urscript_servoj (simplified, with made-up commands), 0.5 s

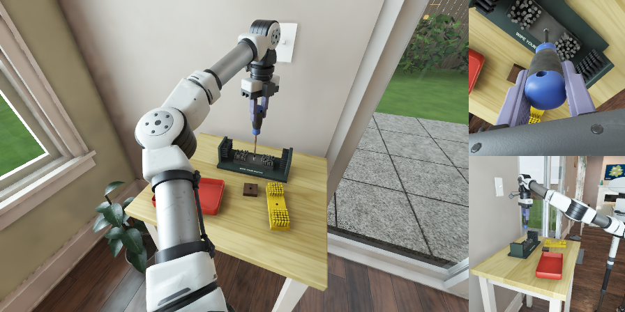R joints -10 109 76 62 78 110 102, 788 -238 219, 0 -1 -100, 35 -94 1, 32. Torso joints 499. Base. Head -14 38. Camera 253 -21 503, 76 -19 -62, -25 -97 0
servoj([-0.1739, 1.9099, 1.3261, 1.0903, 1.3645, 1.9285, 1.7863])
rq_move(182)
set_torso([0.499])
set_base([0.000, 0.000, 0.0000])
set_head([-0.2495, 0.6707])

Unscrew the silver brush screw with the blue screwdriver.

servoj([-0.1716, 1.8811, 1.2845, 1.0972, 1.4089, 1.9551, 2.8411])
rq_move(203)
set_head([-0.2477, 0.6713])
